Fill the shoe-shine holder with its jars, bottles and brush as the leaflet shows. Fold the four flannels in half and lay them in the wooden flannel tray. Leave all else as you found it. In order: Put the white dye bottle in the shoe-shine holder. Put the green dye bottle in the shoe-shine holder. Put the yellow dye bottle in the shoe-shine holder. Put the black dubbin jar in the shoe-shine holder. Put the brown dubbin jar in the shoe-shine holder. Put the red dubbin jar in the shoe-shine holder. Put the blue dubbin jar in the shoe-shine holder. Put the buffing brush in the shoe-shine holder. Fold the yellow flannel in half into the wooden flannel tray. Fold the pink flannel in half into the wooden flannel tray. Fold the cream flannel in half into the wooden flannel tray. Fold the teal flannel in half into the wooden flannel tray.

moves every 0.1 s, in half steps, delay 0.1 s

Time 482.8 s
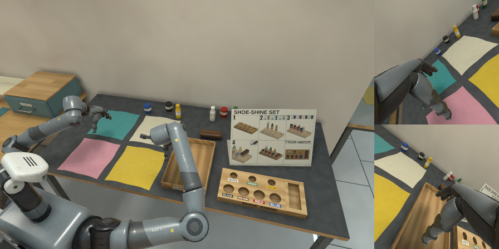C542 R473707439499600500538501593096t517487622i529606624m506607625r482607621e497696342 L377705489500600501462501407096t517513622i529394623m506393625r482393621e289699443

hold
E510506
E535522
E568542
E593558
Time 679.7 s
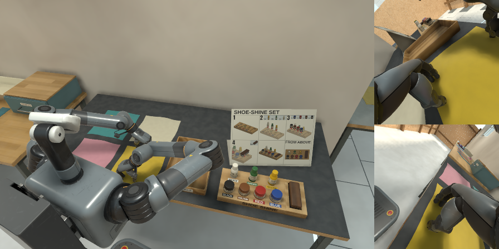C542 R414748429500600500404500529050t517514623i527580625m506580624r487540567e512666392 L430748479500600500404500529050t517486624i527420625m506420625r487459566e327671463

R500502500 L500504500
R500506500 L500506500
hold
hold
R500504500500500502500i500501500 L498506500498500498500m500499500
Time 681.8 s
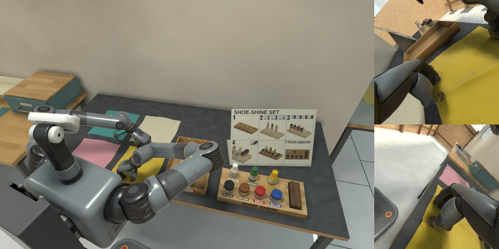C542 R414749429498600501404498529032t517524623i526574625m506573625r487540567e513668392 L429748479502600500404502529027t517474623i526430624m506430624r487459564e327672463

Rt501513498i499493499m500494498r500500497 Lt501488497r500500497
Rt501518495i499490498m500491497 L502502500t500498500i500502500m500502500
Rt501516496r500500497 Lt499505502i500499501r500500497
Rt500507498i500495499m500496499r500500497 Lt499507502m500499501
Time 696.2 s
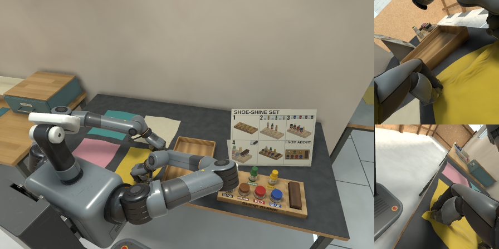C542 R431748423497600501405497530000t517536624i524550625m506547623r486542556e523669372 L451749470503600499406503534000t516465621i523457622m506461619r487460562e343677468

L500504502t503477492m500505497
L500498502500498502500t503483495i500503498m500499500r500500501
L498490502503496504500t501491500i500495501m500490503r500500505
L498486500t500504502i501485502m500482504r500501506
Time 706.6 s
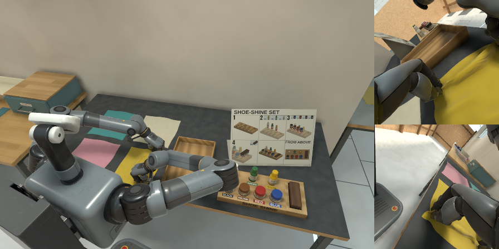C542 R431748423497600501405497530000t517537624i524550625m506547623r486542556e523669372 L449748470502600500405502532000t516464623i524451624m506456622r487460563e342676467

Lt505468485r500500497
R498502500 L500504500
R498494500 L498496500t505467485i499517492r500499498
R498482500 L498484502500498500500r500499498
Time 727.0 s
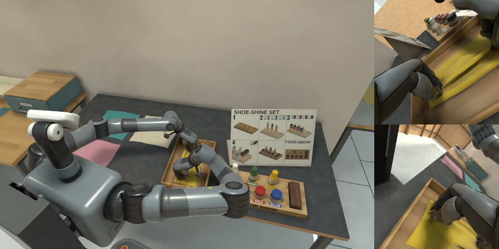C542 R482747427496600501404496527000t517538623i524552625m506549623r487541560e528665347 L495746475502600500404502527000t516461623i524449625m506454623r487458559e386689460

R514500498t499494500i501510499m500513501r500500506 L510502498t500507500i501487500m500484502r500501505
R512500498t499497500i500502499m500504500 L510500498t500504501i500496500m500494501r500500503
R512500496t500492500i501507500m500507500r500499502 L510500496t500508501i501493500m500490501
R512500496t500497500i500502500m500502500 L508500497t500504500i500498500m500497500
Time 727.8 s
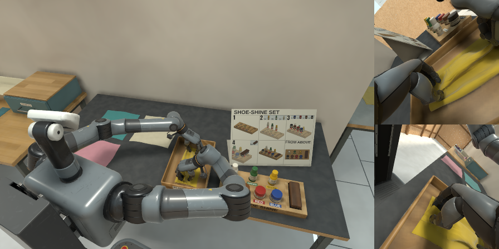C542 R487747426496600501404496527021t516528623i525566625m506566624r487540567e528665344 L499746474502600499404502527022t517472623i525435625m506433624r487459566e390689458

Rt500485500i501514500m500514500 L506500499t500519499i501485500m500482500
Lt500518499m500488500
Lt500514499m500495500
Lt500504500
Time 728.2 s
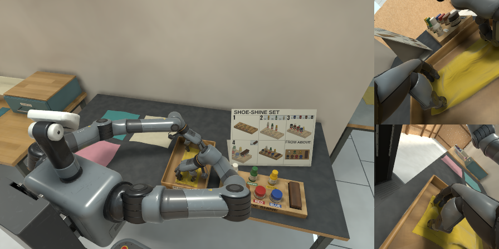C542 R488747426496600501404496527048t516515623i526579625m506579624r487540567e528665344 L500746473502600500404502527054t517490623i526421625m506419624r487459566e392689457

Lt500497501i500501500
Lt500486500i500506499m500504499r500500499
Lt501477498i499510499m500508498r500500497
Lt501476497i499511499m500510498
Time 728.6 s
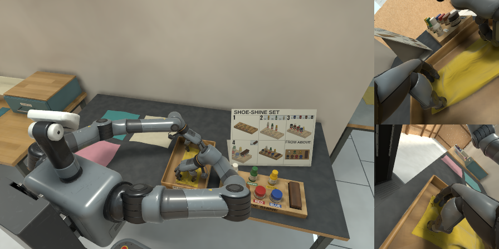C542 R488747426496600501404496527050t516513623i527580625m506580624r487540567e528665344 L500746473502600500404502527047t517486623i526424624m506421624r487459566e392689457

Lt501485498i499509499m500508499r500500497
Lt500496500m500505501r500500497
Lt500503501i500503500m500503501
Lt499505501i500501501r500500497
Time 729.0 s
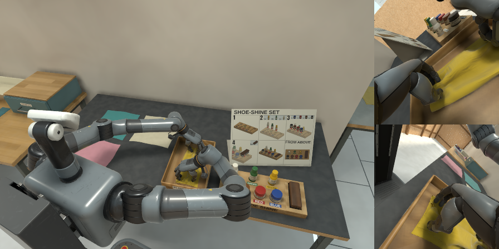C542 R488747426496600501404496527050t516513623i527580625m506580624r487540567e528665344 L500746473502600500404502527020t518468621i525434623m506430623r487459562e392689457

Lt499504501r500500497
Lt499503501m500501501r500499498
Lt500502501r500499500
Lt500502501r500500502
Li500501500r500500503
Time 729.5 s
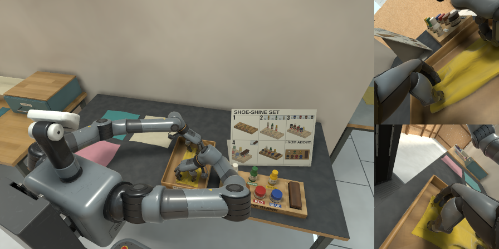C542 R488747426496600501404496527050t516513623i527580625m506580624r487540567e528665344 L500746473502600500404502527024t517474623i525435624m506432624r487458559e392689457

R502500500t500497500i500503500m500503500 Lr500501503
R504500499 L502500500t500504500i500495501m500496500r500501503
R508500497 L506500499t500502500i500496500m500498500r500501504
R508500497t500496500i500504500m500504500 L508500497t500508500i501489500m500491500r500500504
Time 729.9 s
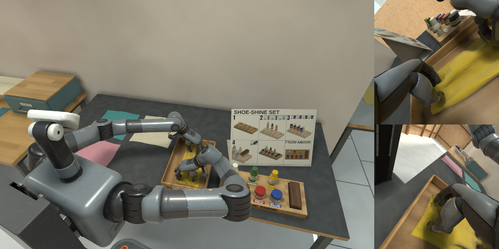C542 R489747426496600501404496527055t516511623i527582625m506583624r487540567e528665344 L500746473502600500404502527028t517476623i525433625m506431624r487460563e392689457

R508500499 L506500499t500513500i501486500m500487500
Lt500515500i502484500m500485500
L500500500t500513500r500500501
Lt500510500
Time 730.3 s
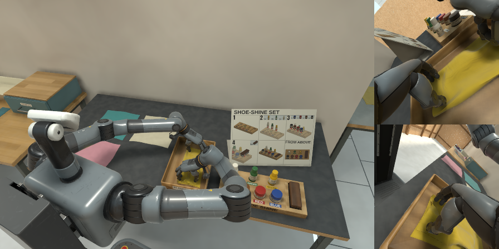C542 R490747425496600501404496527061t516508623i527586625m506586624r487540567e528665344 L501746473502600500404502527054t517488623i527418625m506417624r487459566e393688456

Li500497500
hold
Lm500499500
R500494500 L500496500
R500476500 L500478500t500501500m500498501
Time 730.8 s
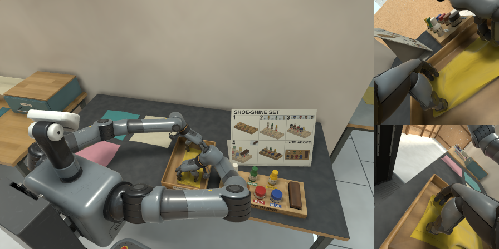C542 R490747425496600501404496527061t516508623i527586625m506586624r487540567e528665344 L501746473502600500404502527064t517494624i527414624m506415624r487460567e393688456

R496454501 L496456501t500499500i500501500m500500501
R484434500 L484434502t500494500i500503500m500503500r500500499
R468428503t500501500i500499500m500499500 L470428503t500489500i500506500m500506499r500500497e460470529
R451440508 L453440507t500498500i500501500m500501499r500501500e448474532
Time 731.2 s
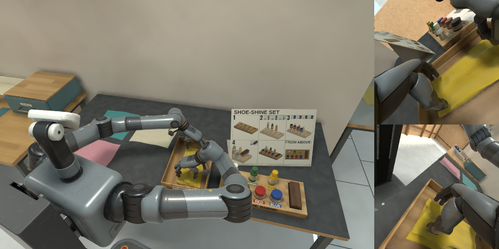C542 R489738425496600501404496527061t516508623i527586625m506586624r487540567e527661341 L500738473502600500404502527063t517494624i527415624m506415625r487460567e391685459

R437458510t501502500m500500501 L437458510t500501500m500499500r500500501
R429474511t500501500i500499500m500499500 L431476511t500503500
R425484510500502500500 L427486511
R418490509t500505500i500498500m500497499r500500499 L421490512498502500500
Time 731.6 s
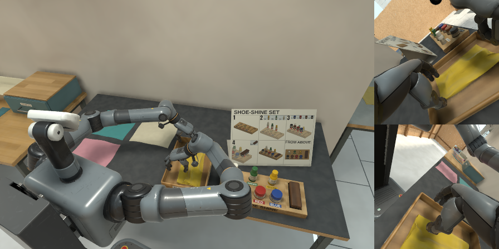C542 R476728427496600501404496527059t517509623i527585625m506586625r487540567e527658344 L488728475502600500404502527058t517491624i527416624m506416624r487460567e377682465

R415492511t500501500i500499500m500499500r500500499 L417492513t500498500i500501500m500501500
R411494512500502500500t500505500i500498500m500498500e498498553 L413494514500502500500t500499500e418494509
R409496512t500500501i500499500m500500501r500500501 L411496514t500498500
R411496512m500499500r500500501 L413496514498502502500t500499500
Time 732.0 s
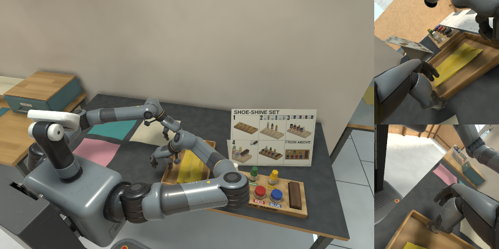C542 R458726430497600501404497528055t517512623i527583625m506584624r487540566e527659353 L470726477503600500404503528057t517490624i527416624m506416625r487460567e359682468

R412498510t500499500 L415498511498502502500
R414500509i500499500m500498500 L417500513
R416500509t500499499m500499500 L417502513
R414502509t500504500i500497500m500497500r500500499 L415502513
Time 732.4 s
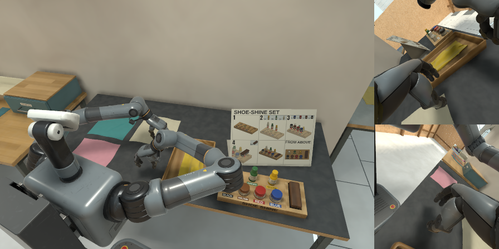C542 R439726432497600501404497528054t517512624i527583625m506583625r487540567e524659367 L452726480502600500404502529056t517489624i527417624m506417625r487460567e342681466

R414504509t500501500i500499500m500499500 L417504513e428482479
R414504509 L417506513e432478476
R414504509e451482576 L417506513
R414506509t500499500r500500501e445480575 L415508513
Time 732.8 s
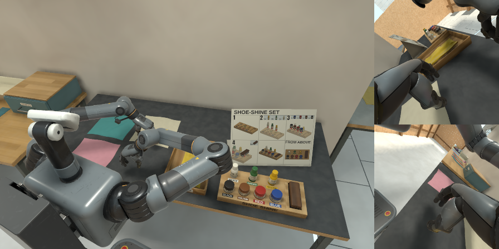C542 R420726434497600501404497528051t517514624i527581625m506581625r487540566e517658384 L433726483502600500404502529056t517489624i527417624m506417625r487460567e327678462

R414508509e444488569 L415508513
R414510509i500499500e438490566 L417510513
R418510509 L421512512
R420512508 L421512512
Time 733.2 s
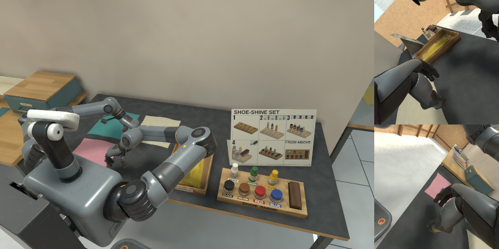C542 R402728436497600500404497528051t517513624i527581625m506581625r487540567e504655400 L415728486502600500404502529056t517489624i527417624m506417625r487460567e313673455

R420514508 L421514512t500499500i500501500
R423514510 L425514512t500499500m500501500
R425518510 L429518511t499500500
R429528511e422494534 L433528512498500500500t500501500
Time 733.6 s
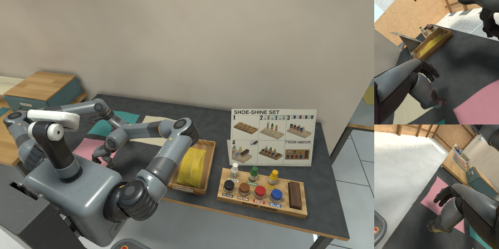C542 R384731438497600500404497528051t517513624i527580625m506581625r487540567e489654411 L398731489502600500404502529056t517489624i527417624m506417625r487460567e305668447

R433538511502502502500e416486529 L435538512
R439544510e421490523 L441542511
R447544508e434508518 L449542508
R462534506e449512512 L462534506
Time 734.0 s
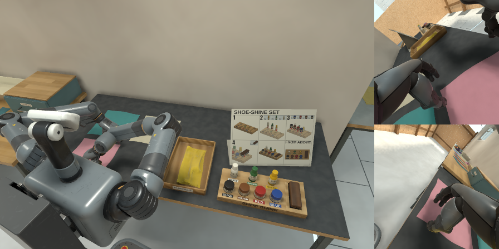C542 R369739440497600501404497529051t517513624i527580625m506581625r487540567e471653418 L384739491502600499404502529056t517489624i527418624m506417625r487460567e300665442

R474524504e467512507 L474524504
R488512504e482506503 L488512502
hold
R502500500 L502500500
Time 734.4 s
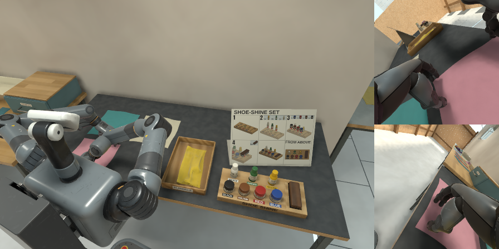C542 R363745441497600501404497529051t517513624i527580625m506581625r487540567e464655419 L377744492502600499404502529056t517489624i527418624m506417625r487460567e299666441

hold
hold
R500500500500498500500
R502506498500496500500 L500506500500498500500
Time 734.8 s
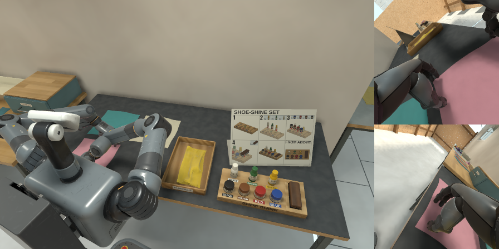C542 R363745441496600501404496529051t517513624i527580625m506581625r487540567e464655419 L378744492502600499404502529056t517489624i527418624m506417625r487460567e299666441

R506514497500494500500 L500514500500496500500
R506516499500494500500 L500518498
R502514500 L500516498
R500512500 L500512500
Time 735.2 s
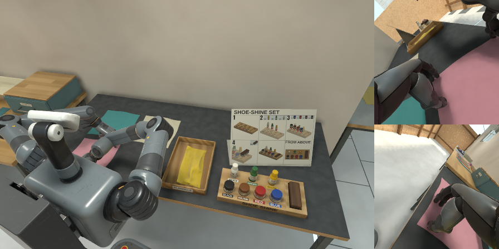C542 R364747441496600501403496526051t517513624i527580625m506581625r487540567e465659420 L378747492502600499404502527056t517489624i527418624m506417625r487460567e299667441

R500508500 L500508500
R500506500t500501500 Lt500499500
hold
Rt501501500
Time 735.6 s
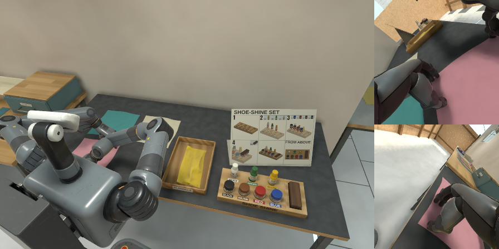C542 R364748441496600501403496525052t516512623i527580625m506581625r487540567e465660420 L378748492501600500404502527056t517490624i527418624m506417625r487460567e300668442

hold
Rt501503500i500498500m500497500 Lt500497500i500503500m500502500
Rt501506500i500497500r500500499 L502504500t500491500i500504500m500504500r500500499
R498504500t501502500i500498500m500498500 L504504499t501481498i499509500m500509499r500500497
R496504503t501504500i500498500m500498500 L508504497t502469494i499513498m500514497
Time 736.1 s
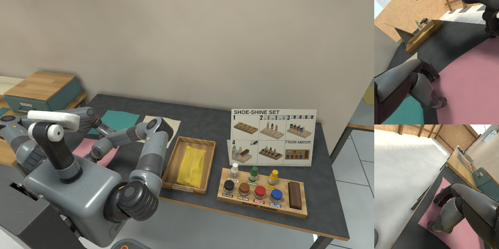C542 R364748441497600501403497525049t516513623i526578625m506578625r487540567e465660420 L378748492501600500404501527052t517488624i527420625m506420625r487460566e300668442

R494504503t501515499i500494500m500494499r500500498 L510504496t503466491i499516497m500516495r500500497
Rt501501500i500496500m500496500r500500501 L508504499t502475493i499514498m500513497r500500497
R494504501t501514499i500495499m500495499r500500499 L504502499t500493498i499508499m500507499r500500497
Rt502525495i499489498m500490497r500501498 L504500499t499505504i500502501m500502502r500500497
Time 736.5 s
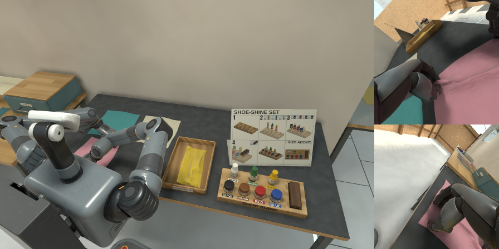C542 R363748441497600501403497525043t516514624i526574625m506574624r487540566e464660420 L379749492502600499404502527001t519454616i525437622m506437620r487460562e300669442

R494504501t503536491i499485497m500485496r500500497 L504500499t499509505
R494504501t500495500i500499501m500499501r500500502 L506500497t499510504i500498501m500498502r500500501
R496502501t500500501i500499500m500498501r500500501 L506500497t499511503i500495502m500497502r500500504
R496500501t501506499i500494499m500494499r500500499 L508500497t499512503i501494502m500495502r500500506
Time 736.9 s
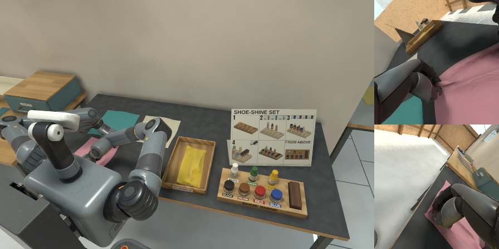C542 R362749441497600501403496525015t518533621i525563623m506565623r487540565e463661420 L380749491502600499404502527009t518463621i525438623m506437623r487460561e300669442

Rt502519495i499490498m500490497 Lt499511503i501494502r500500505
Rt501515496i499492499r500500497 L504502499t499510502i500495501m500496501
Rt498485504i501509502m500509503r500500503 Lt499509502i500496501m500498501
Lt499509501i500497500
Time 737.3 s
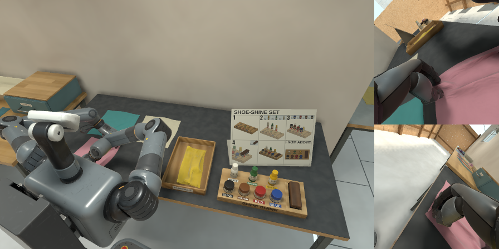C542 R361749441496600501403496525000t518545618i524557622m506557621r487541563e463661420 L382748491502600499404502527021t517470623i525433625m506432624r487460567e300669442

Lt499509501
R500502502t499488503m500503501 Lt499509501m500501500
Rt500490502 Li500501500
Rt500491502
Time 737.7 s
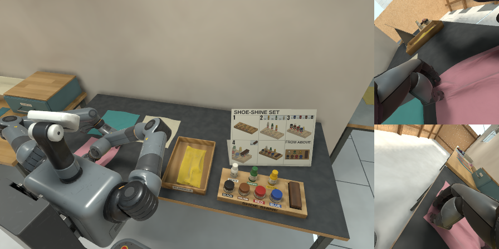C542 R361748441496600501403496525021t517530623i525567624m506568624r487540567e463661420 L382748491502600499404502527026t517474623i526430625m506432625r487460567e300669443

R500500500t500491501 L500500500i500502500
Rt499491501
Rt499493501
hold
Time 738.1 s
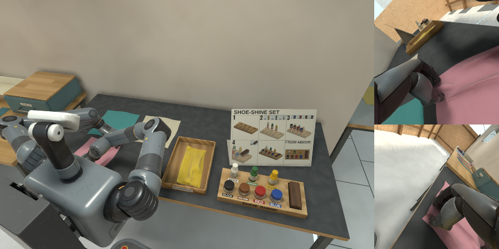C542 R361748441496600501403496525028t517523624i525567624m506568624r487540567e463661420 L382748491502600499404502527029t516478624i525432625m506433625r487460567e300669443

Lt500502501
Rt500498500m500501500 Lt500502500i500499500m500499500
R502504502 L500504502t500501500
R502506502t500501500m500499500 L500506502t500499500i500502500m500501500
Rt500505500i500497500m500495500 L502508500t500494500i499505500m500505500
Rt500505500 L504508499
R498506502t500506500m500495500 L506508499t500492500i499506500m500505500
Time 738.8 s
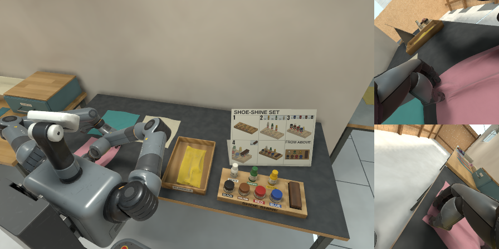C542 R361748441497600501403496525026t517524624i525566624m506565624r487540567e463661420 L382748491501600500404501527026t517477624i525435625m506435625r487460567e300669443

Rt500507499i500497500m500495500 L508508499t500497499i499506500m500505500
R497506505t500502499i500497500m500495500 L510508498i499506500m500505500
R497506505i500497500m500495500 L510508496i499506500m500506500
Ri500497500m500495500 L508508499t500494499i499506500m500506500
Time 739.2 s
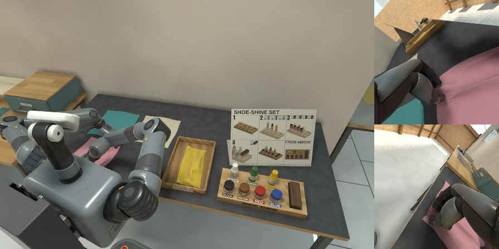C542 R361748441497600501403497525021t516524624i525563624m506560625r487540567e462661420 L383748491501600500404501527022t517480624i524442625m506441625r487460567e301669443

R496504503t500503500i500497501m500495500 L508506499i499506500m500506500
R496504503t500503500i500497500m500495500 L508506499t500493499i499507499m500506499
Ri500496500m500495500 Li499507499m500506500
Ri499494500m500495500 Lm500506500
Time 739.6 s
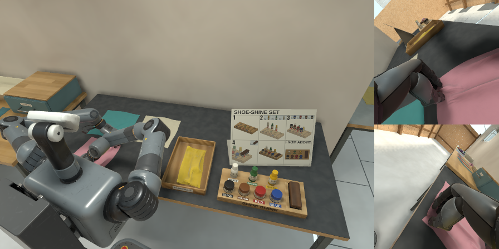C542 R360748442497600501403497525018t517522624i525559625m506554625r487540567e462661420 L384748490501600500404501527014t516479624i524449625m506448625r487460567e301670443

Rm500495500 Lt501492499i500501499m500501499
Ri500495500m500496500 Lt502480496i499507498m500506496r500500498
Ri499494500 L500506500t503469490i499511495m500511493r500500497
Ri499494499 Lt504466487i499513494m500513492
